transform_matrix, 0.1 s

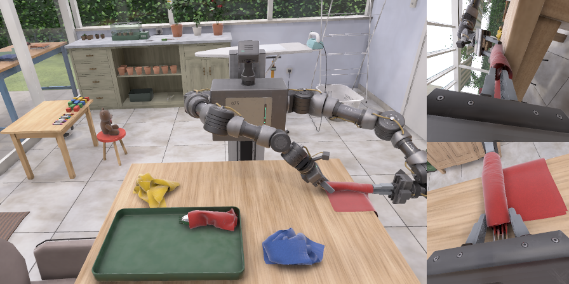R 476 298 21, -3 70 -71, 100 4 -1, 43. L 478 477 7, 3 -100 3, 1 -3 -100, 12. Base. Camera 1459 -66 756, -88 -7 -48, -6 100 -4
right matrix: -0.022 0.999 -0.029 0.476 0.710 0.037 0.704 0.298 0.704 -0.005 -0.710 0.021; gripper: 0.043
left matrix: -1.000 0.007 0.030 0.478 -0.030 -0.031 -0.999 0.477 -0.006 -0.999 0.031 0.007; gripper: 0.012
base: 0.000 0.000 0.000

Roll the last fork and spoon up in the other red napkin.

right matrix: -0.024 0.999 -0.029 0.476 0.709 0.037 0.704 0.298 0.705 -0.004 -0.709 0.020; gripper: 0.042
left matrix: -0.999 0.006 0.031 0.478 -0.031 -0.032 -0.999 0.485 -0.005 -0.999 0.032 0.007
